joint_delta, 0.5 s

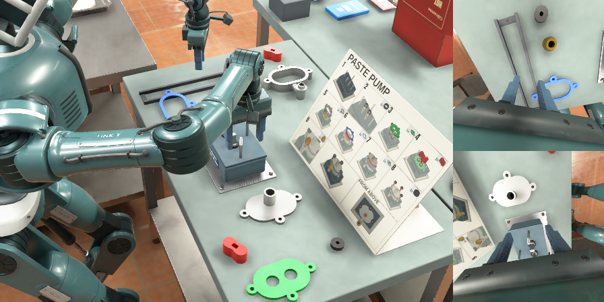R joints 102 19 -101 83 -78 84 -41, 503 -56 164, 1 0 -100, -97 -23 -1, 67. L joints 112 66 -124 100 -83 75 16, 449 374 103, 1 0 -100, -25 -97 0, 36. Torso joints 363. Base. Camera 303 -1039 1044, 12 73 -68, 99 -16 0

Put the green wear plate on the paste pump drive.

R476665444522467457775523 L501500500501500501501500 B500500500
